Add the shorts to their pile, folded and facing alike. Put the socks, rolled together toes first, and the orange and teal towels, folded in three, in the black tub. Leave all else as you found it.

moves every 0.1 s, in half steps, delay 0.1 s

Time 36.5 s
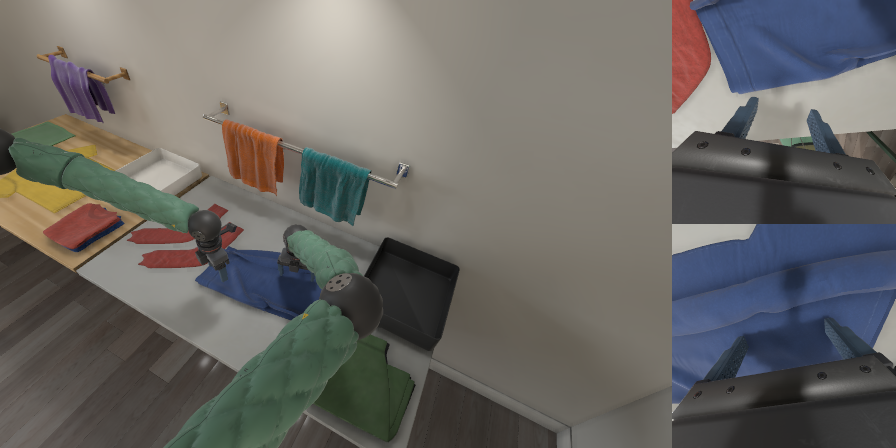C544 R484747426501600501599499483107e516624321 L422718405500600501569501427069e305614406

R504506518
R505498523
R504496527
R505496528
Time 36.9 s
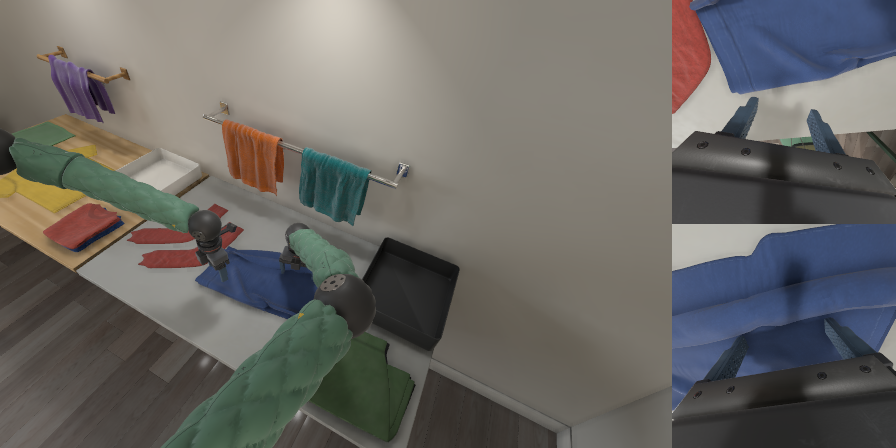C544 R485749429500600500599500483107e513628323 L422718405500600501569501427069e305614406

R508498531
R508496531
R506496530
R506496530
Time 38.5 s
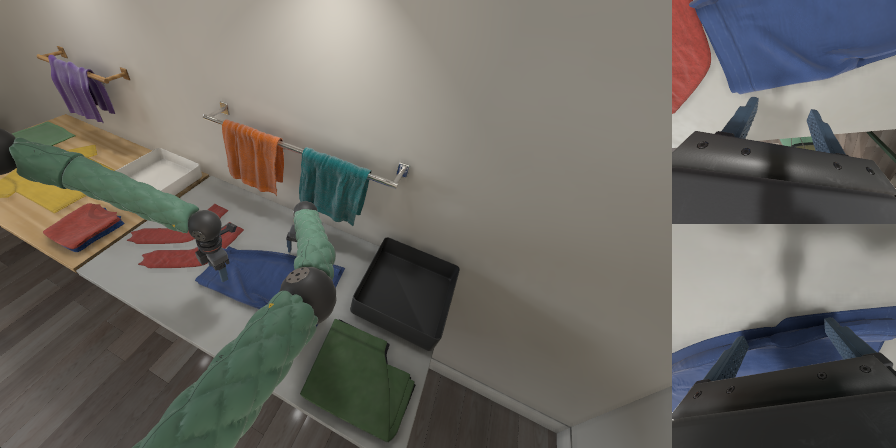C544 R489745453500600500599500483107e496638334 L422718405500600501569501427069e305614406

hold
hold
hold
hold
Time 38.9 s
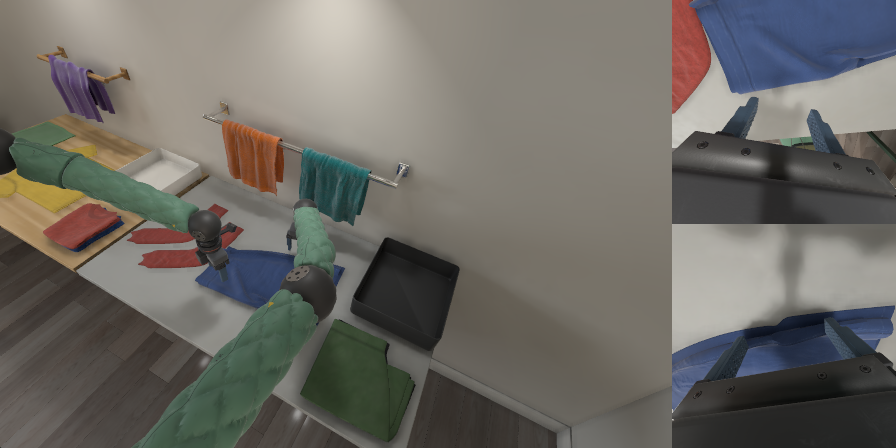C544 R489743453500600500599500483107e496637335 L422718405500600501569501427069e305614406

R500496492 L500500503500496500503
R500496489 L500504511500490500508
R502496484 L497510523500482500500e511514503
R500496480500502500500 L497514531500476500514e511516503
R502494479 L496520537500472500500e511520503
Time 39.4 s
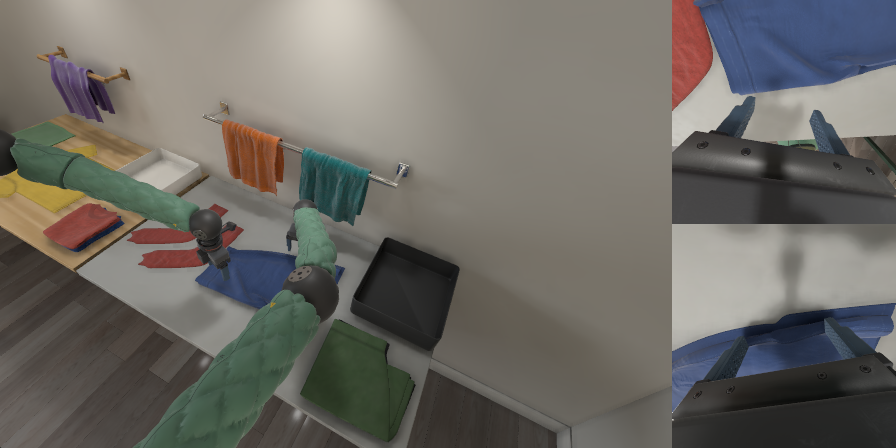C544 R489743452500600500599500483107e498636334 L421720408500600500574500432077e305615406

R500496477500502500500 L496526540500470500507
R502494479 L496528542500468500500
R502494479500502500500 L498530544500468500507
R500494480 L501530544500466500500
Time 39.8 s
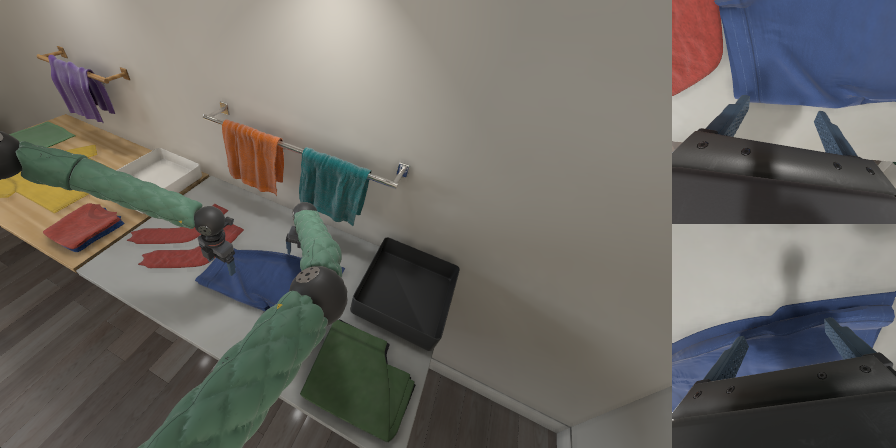C544 R489743448500600500598500482107e502633331 L421725417500600500586500449091e305618406

R500496480500502500500 L505530543500468500507
R500496480 L505534543500466500500
R502498482500502500500 L505534543501468499505
R502496484 L508534543501468499500
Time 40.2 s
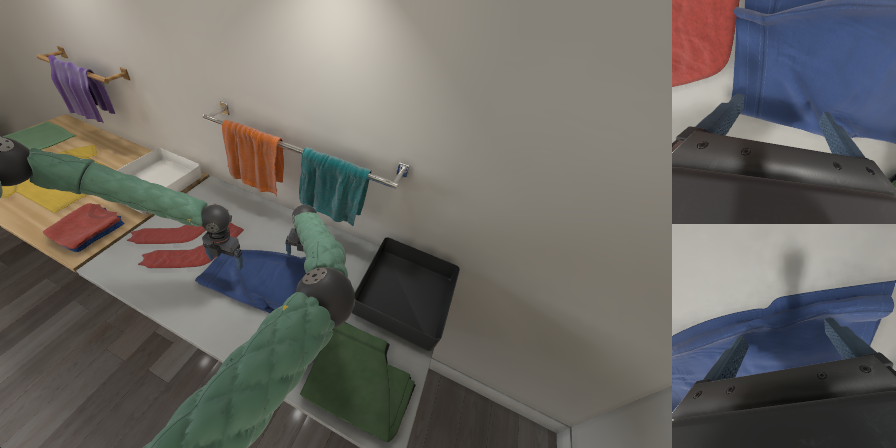C544 R489742444500600500598500481107e505631329 L421732426500600499596500471105e307623407

R502500484 L509534541501470501500
R502506487 L513538543501474501500e545534501
R502516487 L512540541500478500500
R502522490 L512538538501482499500
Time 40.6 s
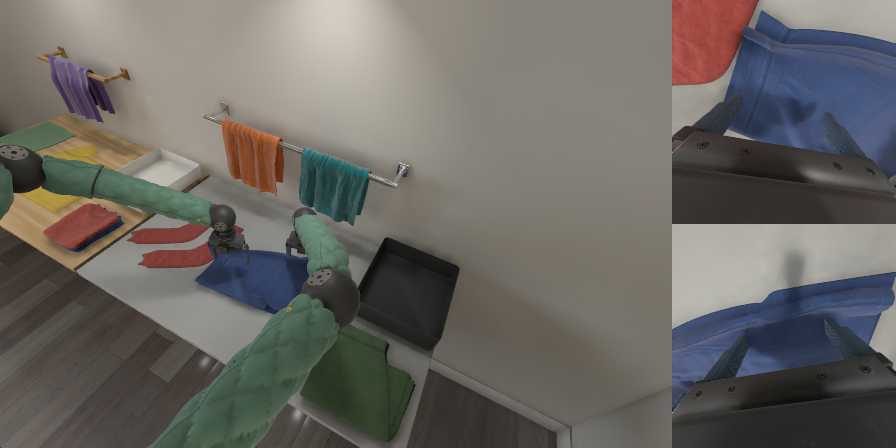C544 R490743442500600500598500480107e507630328 L423741435500600499600500492110e312628407

R500528489 L509536530501484499500
R500520492 L509524524503488500500
R500510494 L507516516501492501500
R501504496 L506506506
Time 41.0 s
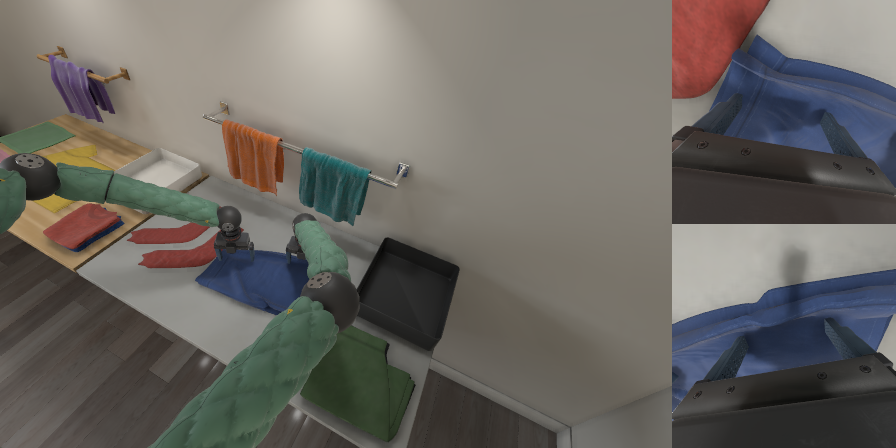C544 R490749440500600500598500480107e507633328 L425748443500600499600500504110e317634407

L501500499500498500500
R500496497
hold
L500496500
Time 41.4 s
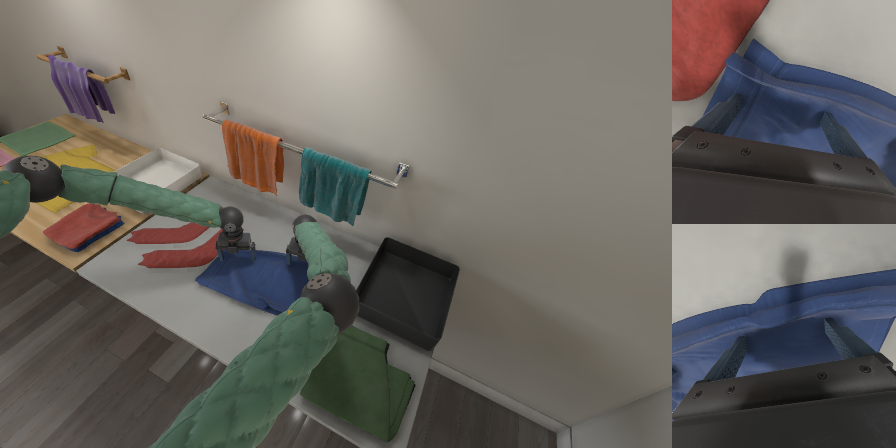C544 R490750440500600500598500480107e507634328 L425750444500600499600500506110e318635407

R501496501503502500500 L503496503
R503496506 L504496507
R507496513504500499500 L507494513
R508498517506500497500 L508496520
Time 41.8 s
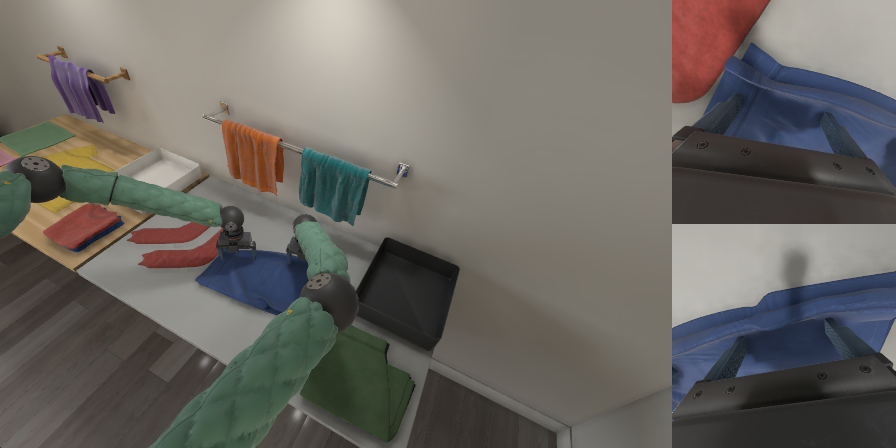C544 R490750442500600501598500479107e507634328 L426750445500600499600500506110e319635407

R509498521507500496500 L511496526501500499500
R509496524507500496500 L509496530
R512496527507500496500 L511496531
R514496529507500496500 L512496530
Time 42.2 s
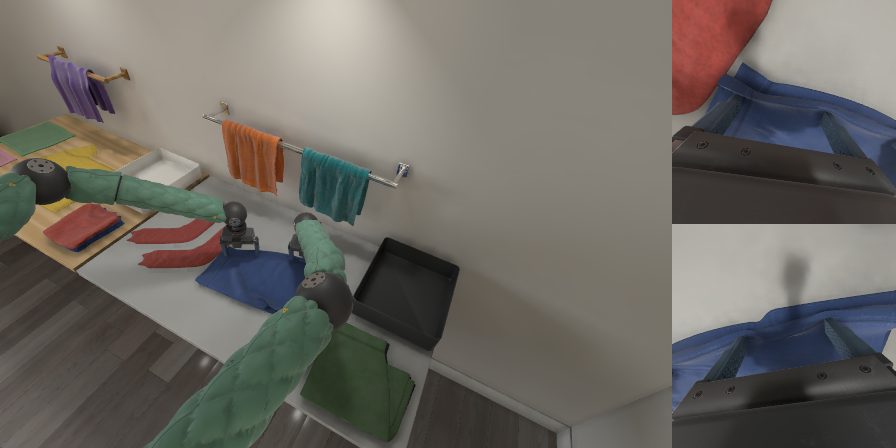C544 R492750447503600506598499479107e504636330 L428750451501600500600499506110e321636407

R514496529507500496500 L512498530
R514494531509500497500 L512496533503500500500
R515496530509500497500 L512496533
R515496530509500495500 L515496533
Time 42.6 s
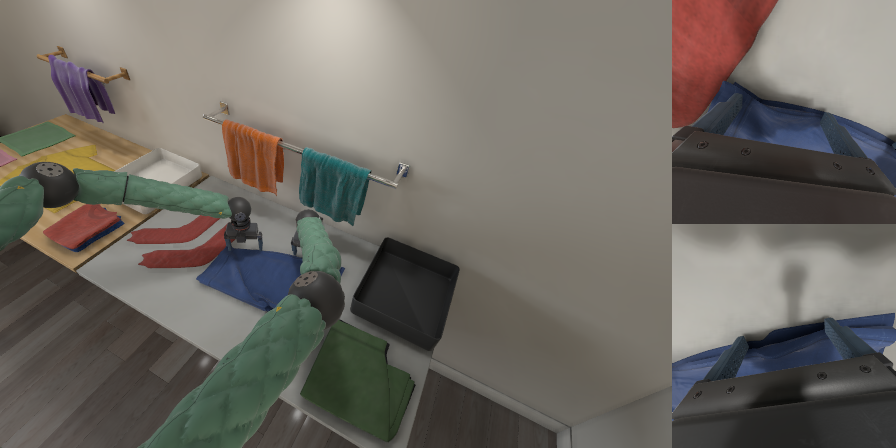C544 R495750454505599511598498479107e500638332 L430750458501600500600499506110e326638407

R511496523509500495500 L514498529
R508492517507500496500 L509496524
R510486510 L508486520
R506478506 L507478516
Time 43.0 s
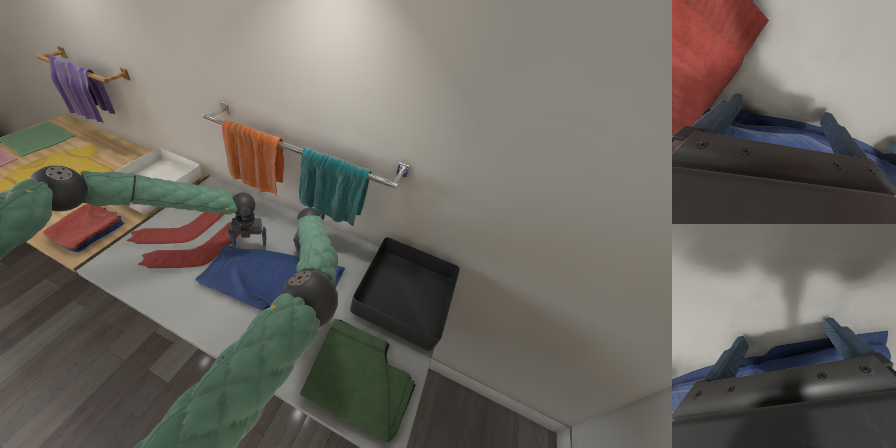C544 R497750459507599515598496479107e497640334 L433750465501600500600499506110e331640406

R504468504 L505470511
R503466503 L503468509
R501470499 L503470506
R500478497 L501476501
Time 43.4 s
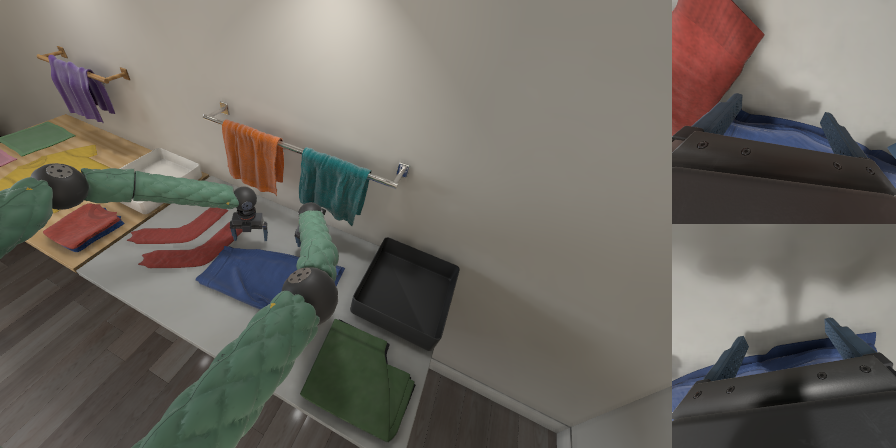C544 R498745461508599515598496479107e497638334 L434745468501600501600499506110e332639406

L501486499
R500492497
L500496497
hold
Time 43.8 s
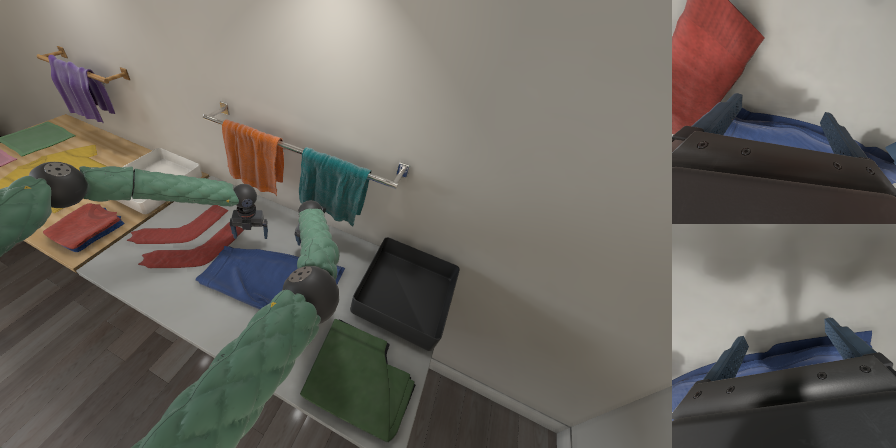C544 R498743461508599515598496479107e497637334 L434743468501600501600499506110e332638406

hold
L500496497
hold
hold
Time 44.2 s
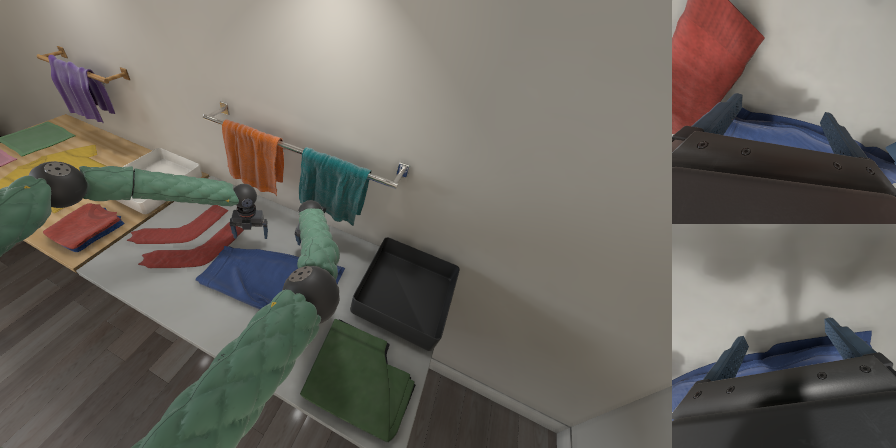C544 R498743461508599515598496479107e497637334 L434743468501600501600499506110e331637406

R497492494 L503492486500502500500
R493488493499502501497 L508486473500506500494
R490482490494504503500 L514480459500510500500
R486478488493504504500 L518478447499512501490
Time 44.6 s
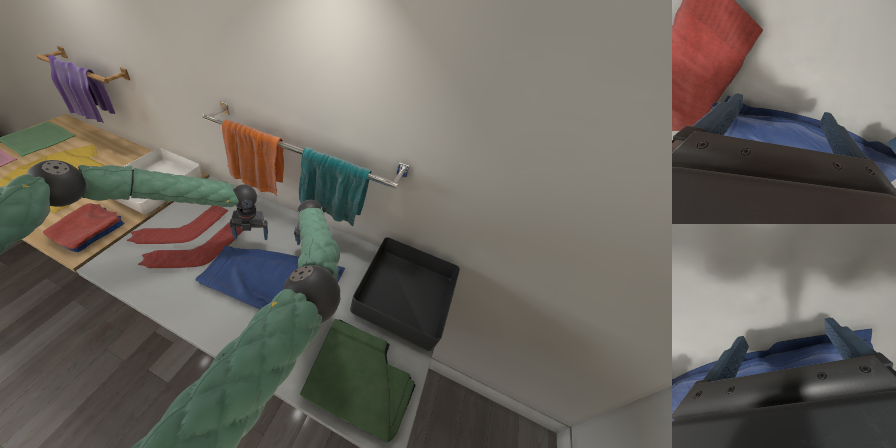C544 R497742460507599515598496478107e498636334 L435741465501600500600499503104e331637407

R480476485491504505500 L522476434500514503500e523494498
R479478484490506507500 L527474427501516501495e520490498
R478482483489506505500 L530476424500516500500e523492498
R476486481489506505484 L527484424499516501495e528502498
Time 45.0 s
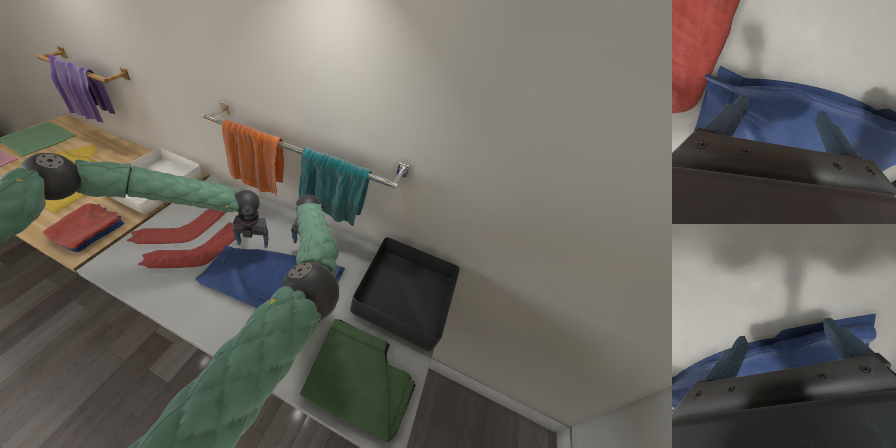C544 R493738458504600508597498475104e497634334 L439737452500600501600500493094e330631407

R475490480489506505500 L528488423499516501500
R475492480491506505497 L528492420500516500497
R469494477497506503500 L533496413500514500500
R467496471499506501496 L536498407500514500497
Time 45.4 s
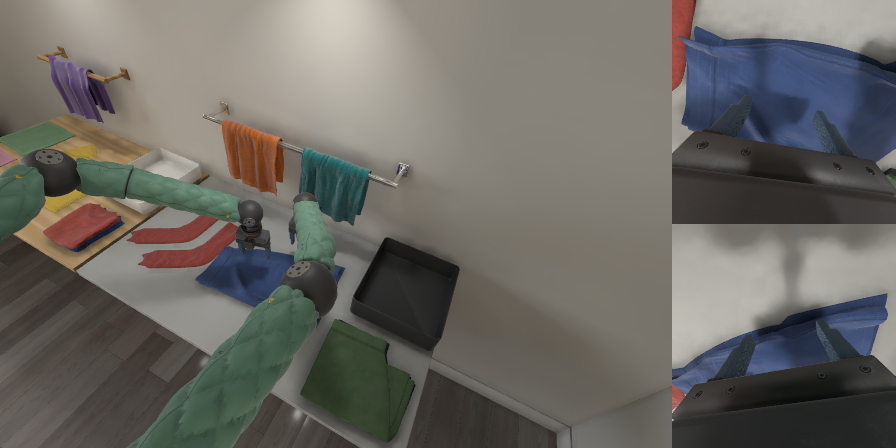C544 R488737455500600501596500471086e496634335 L445736436500600501598500482086e331629407

R465500467500504500500 L539500402499512501500
R464502468500504500497e490506504 L539504402499512501496
R462504470500506500500 L539508405499512499500
R467504471500506500497 L533510419500512500497
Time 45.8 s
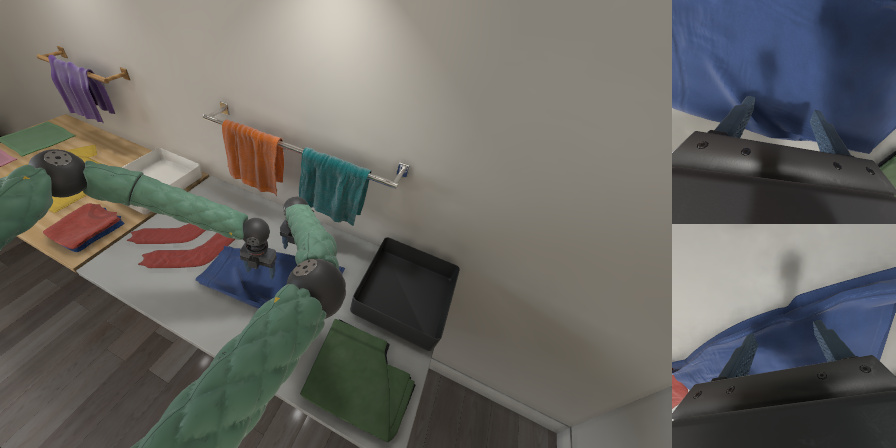C544 R481738448500600501595500467079e500629333 L453737416499600500596501473079e337628406

R474508475500504500500 L527512433500514500500
R482510481500504500500 L521514449500512500500
R489520488500504500500 L510524470500508500500
R494526494 L504530487500506500500
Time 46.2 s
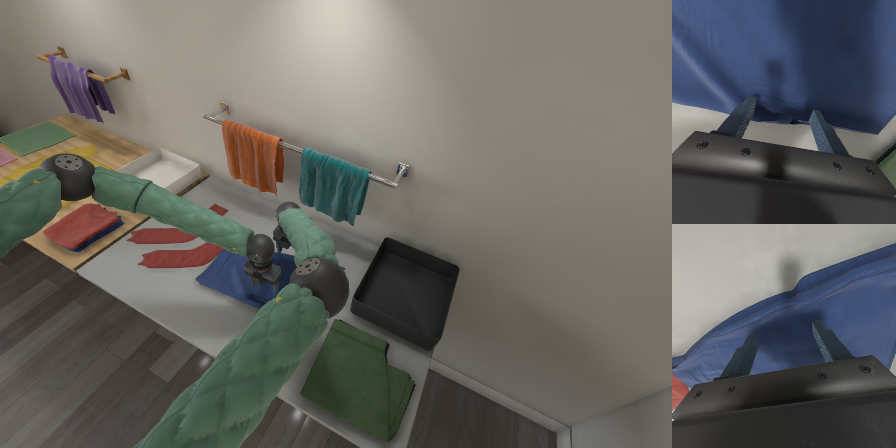C544 R476740445500600501593500464076e501627332 L458739405500600500594500465076e343630405

R497532497 L500532497e517530495
R499528499 L499528499e517528495
R499518496 L497518497e513524496
R500502497
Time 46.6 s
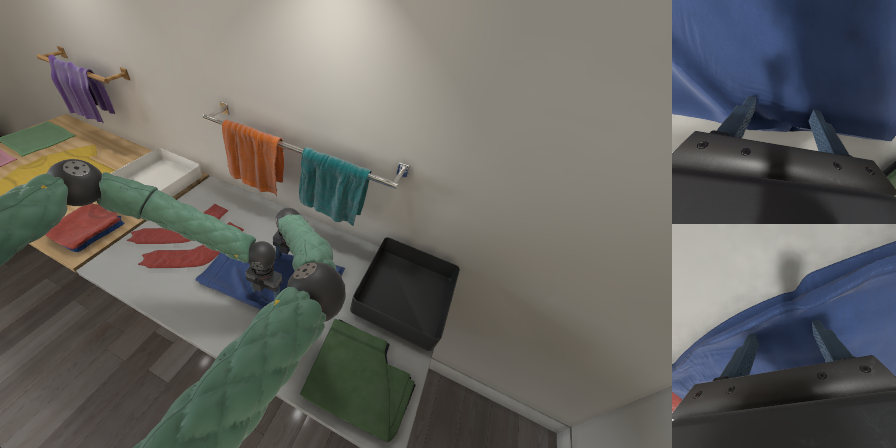C544 R475747444500600500593500463076e500632333 L459747403499600500593501463076e346633405

hold
hold
L500498497
hold
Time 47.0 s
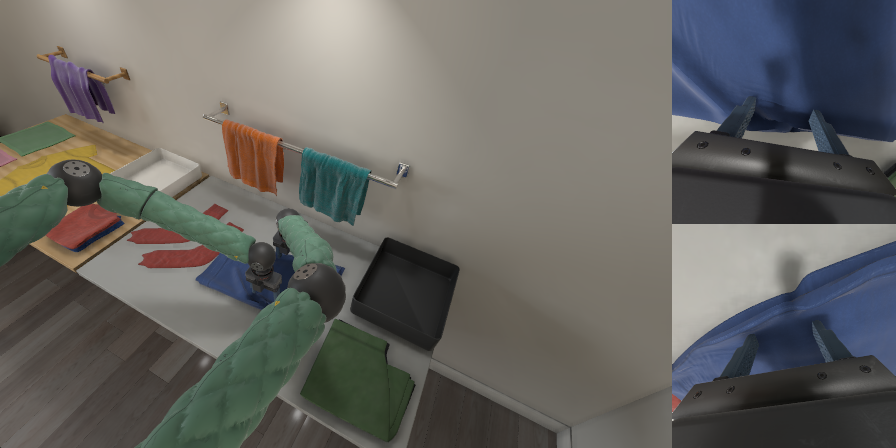C544 R475747444500600501593500463076e500632332 L459747403500600500593500463076e346633405

R499498499
L499498499
hold
hold
hold
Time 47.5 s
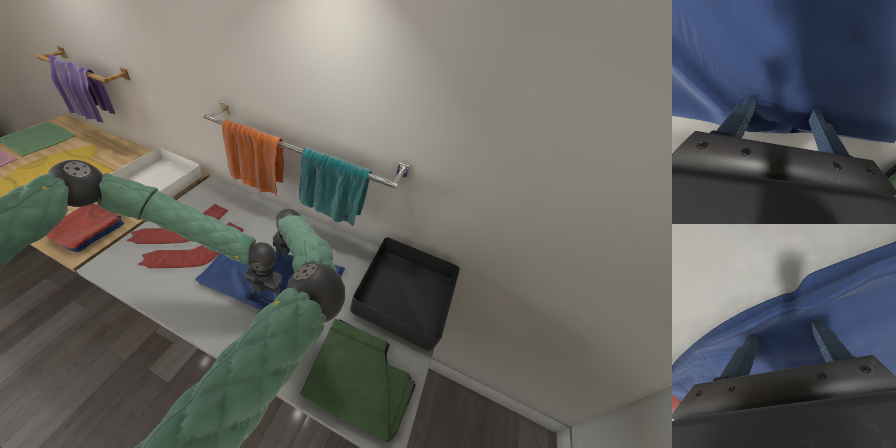C544 R475747444500600501593500463076e500633333 L459747403500600500593500463076e346634405

R499498499 L499498499
R499502499 L499502499
R497504497 L500504497
R500504497 L500506497
R500502497 L500504497
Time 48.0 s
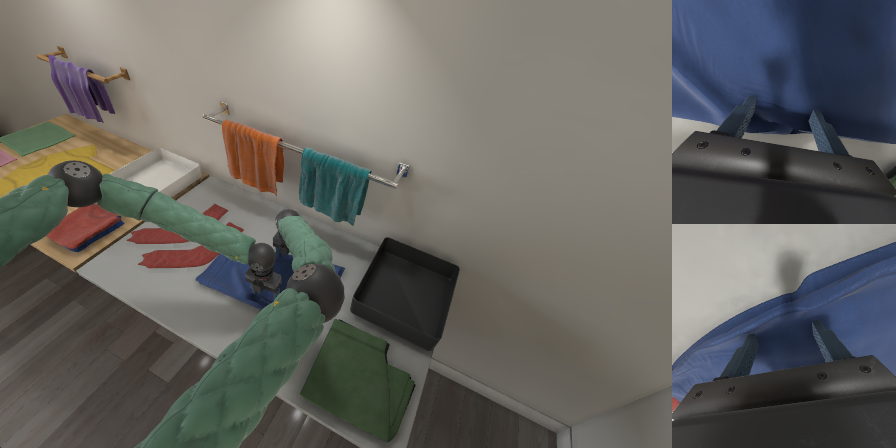C544 R475748444500600500593500463076e499633333 L458748403500600500593500463076e346634405

R500504497 L499504499
R497504497 L499502499500500500497
R500504497 L499504499
R500504497 L501504499
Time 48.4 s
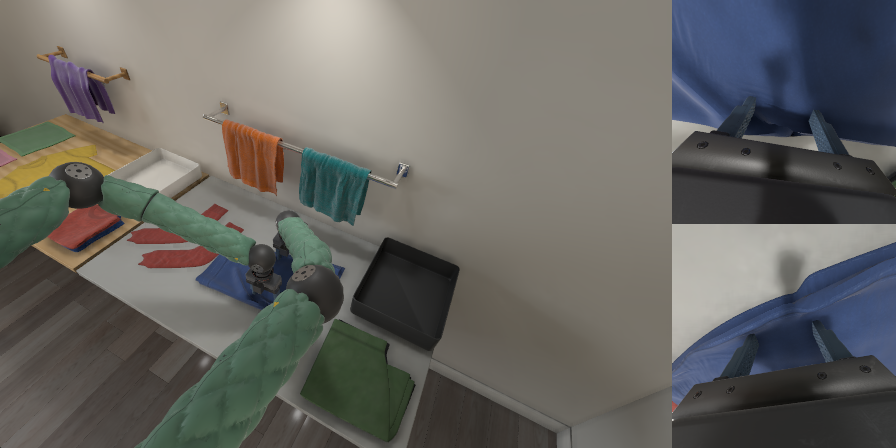C544 R475750444500600500593500464076e499634333 L458750403500600500593500463074e346635405

R500504497 L501504499
R499504499 L500504497
R500504497500500500497 L499504499
R500504497500500500509 L499504499500500500503
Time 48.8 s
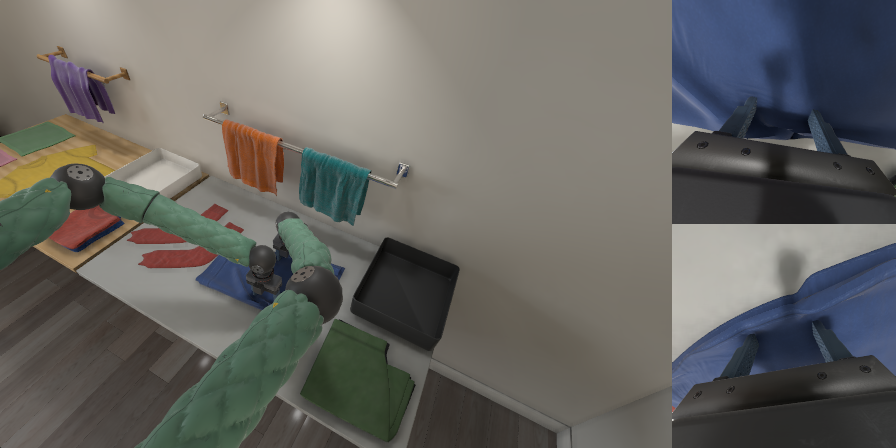C544 R475751444500600501593500464076e499635333 L459751403500600500593500463073e346636404

R500504497 L499504499
L500504497
R500504497
hold
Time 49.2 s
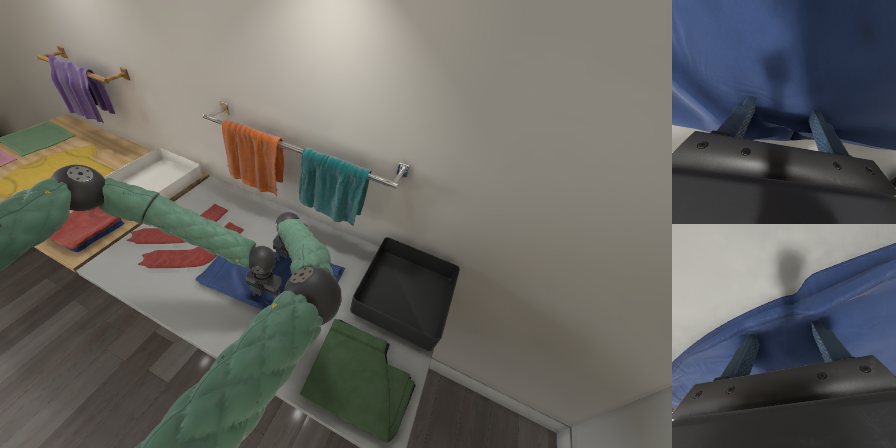C544 R475752444500600500593500464075e498636333 L459752403500600500593500463075e346637404

hold
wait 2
R500504497500500500490 L499502499500500500490
L499504499
hold
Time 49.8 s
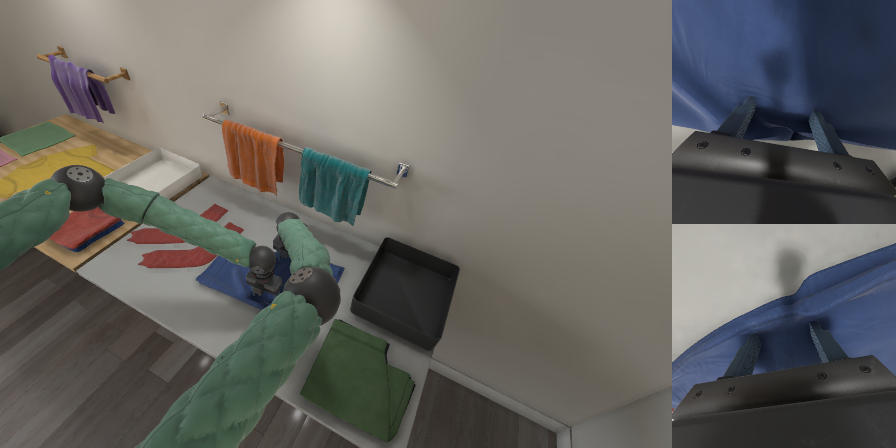C544 R475752444500600500593500464065e498637333 L459752404500600500593500463067e346637404

hold
R499502496500500500490 L500504497500500500490
R499502496500500500490
R500504497 L499504496
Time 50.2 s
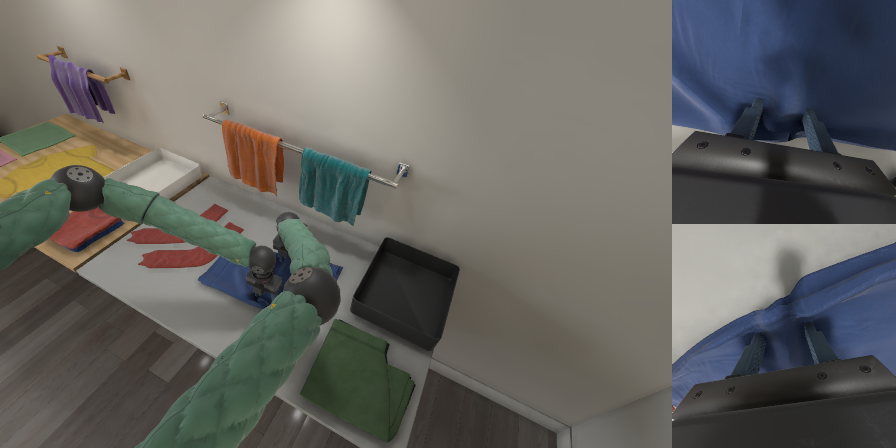C544 R475752444500600500593500464056e498637333 L459752404500600500593500463056e346637404

hold
R499504496500500500490 L499502496500500500490
R499504496500500500490 L499504496500500500490
R500502497
hold
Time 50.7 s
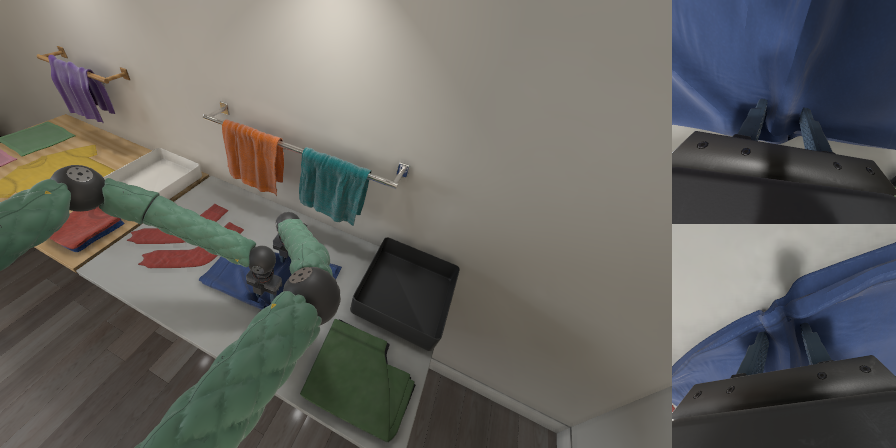C544 R475752444500600500593500464046e498637333 L459752403500600500593500463046e346637404

R501504496500500500490 L499504496500500500490
R500504494500500500490 L499504496500500500490
hold
R500502497
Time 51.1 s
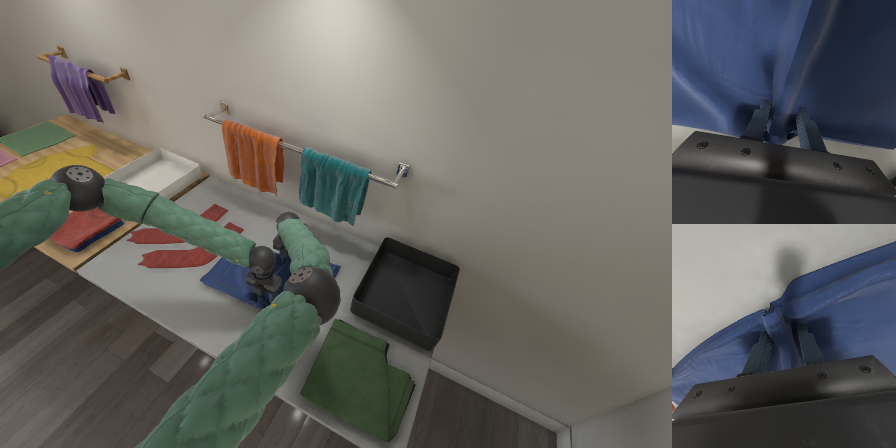C544 R475752444500600500593500464036e498637333 L459752403500600500593500463037e346637404

R500502497500500500492 L497504497501500501490
R499504496 L497504497501500501490
L500504497500500500490
hold
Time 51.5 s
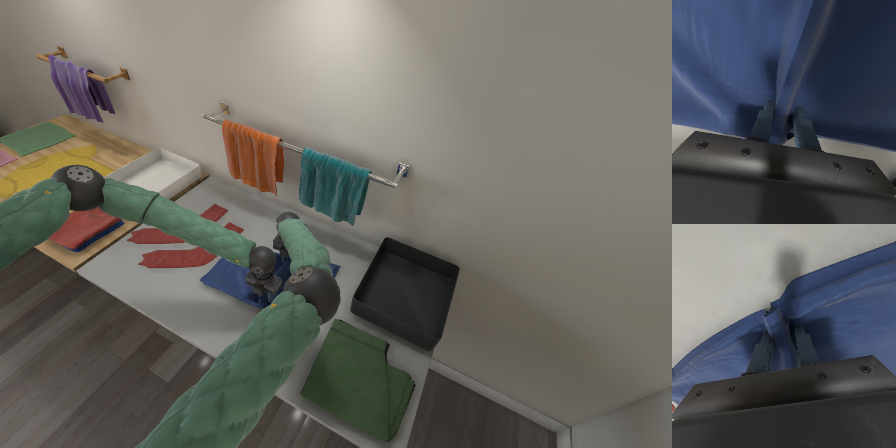C544 R475752445500600500593500464029e498637333 L459752403500600500593500463028e347637404

R500504494500500500490 L497504497500500500492
R500504494500500500490
R501504496
hold
R500504497500500500490 L499504499499500501490
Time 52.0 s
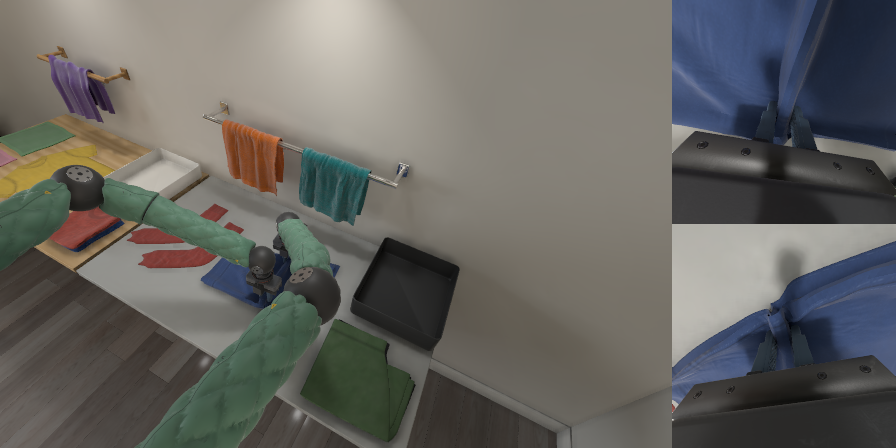C544 R475752444500600500593500464021e498636333 L459752403500600500593500463020e346637404

L499504499499500501490
hold
R500504494 L499504496
R500504494500502500493 L499504496500500500493
